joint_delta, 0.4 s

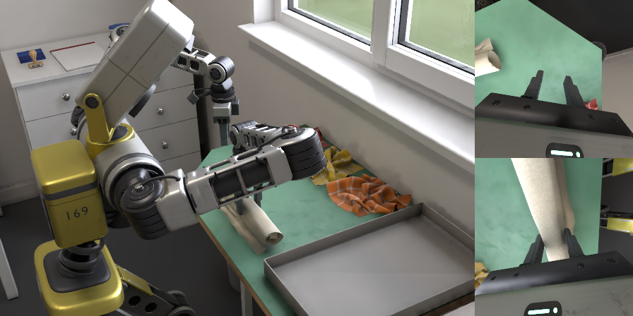R joints 106 18 -109 112 99 -71 1, 348 -21 48, 0 0 -100, -100 1 0, 39. L joints 124 53 -124 112 107 -78 20, 409 243 111, 0 0 -100, 51 86 0, 41. Torso joints 300. Base. Camera -151 -1078 875, 35 79 -50, 90 -44 -5

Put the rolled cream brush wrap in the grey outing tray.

R524513529491537467477490
